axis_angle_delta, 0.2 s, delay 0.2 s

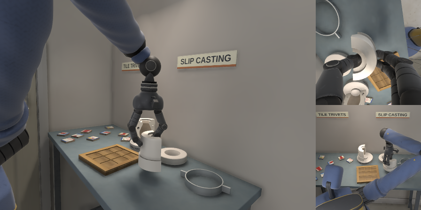R 358 -589 138, 0 1 -100, -61 79 1, 31, tips 0 -27 177, 15 27 178, -15 27 178. Base. Camera -226 -849 344, 93 35 -12, 36 -93 5

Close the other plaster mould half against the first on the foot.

position: 4.9 0.8 2.3; rotation: 0.00 0.00 1.00 22.9; gripper: 1.7; thumb: 0.0 1.6 -0.6; index: 0.0 -1.3 -0.4; middle: 0.0 -1.4 -0.4
base: 0.0 0.0 0.0
